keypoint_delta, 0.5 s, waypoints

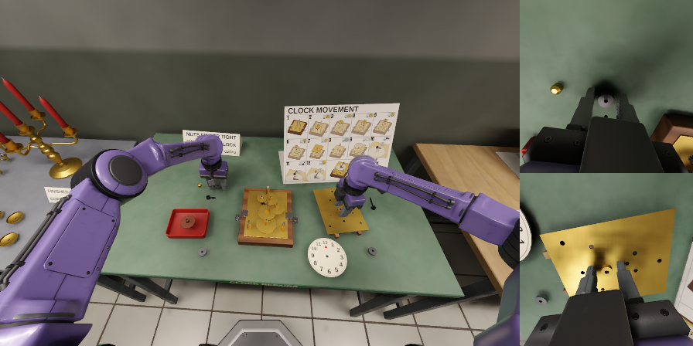R 289 662 389, 0 100 0, -12 0 99, 34. L -166 681 505, 0 100 0, 100 0 -6, 38. Base. Head 0 50. Camera 696, 0 77 64, 100 0 0

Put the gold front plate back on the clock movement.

R500501500496499533504499466 L500500500 B500500500
